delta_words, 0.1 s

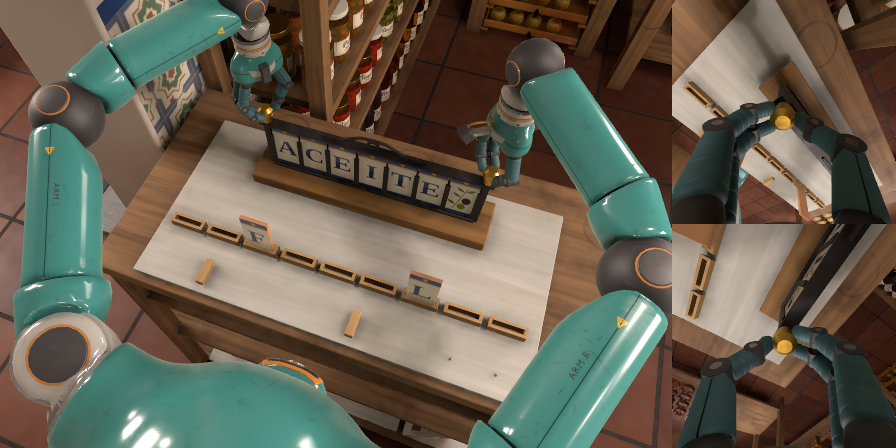R 248 742 530, 0 100 0, -25 0 97, 18, tips 0 -19 145, 12 16 146, -12 15 146. L -148 742 681, 0 100 1, 87 0 50, 18, tips 0 18 145, 12 -17 147, -12 -16 146. Base. Camera 941, -2 86 50, 100 2 0

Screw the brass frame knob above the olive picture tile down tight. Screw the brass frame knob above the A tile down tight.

R left 1 up 1 near 1 cw 28 close 15t500525488i500482492m500482492 L left 1 up 1 away 1 cw 27 close 15t500475488i500520492m500519492 B500500500
